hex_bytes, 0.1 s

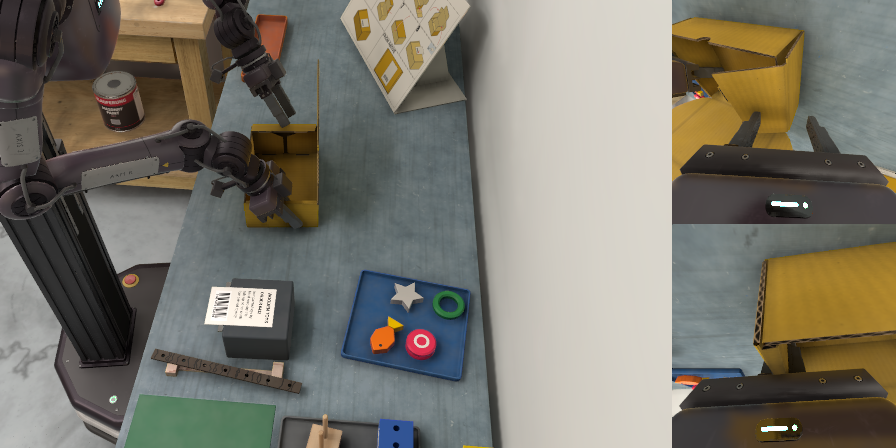R -64 997 850, 53 85 0, 1 0 100, 9. L -91 923 1078, 50 77 -40, 11 40 91, 66. Base. Camera 1020, 1 77 64, 100 -2 0

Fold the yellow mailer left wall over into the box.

800800800800800800FFF8107C78867B37C8813665800800800
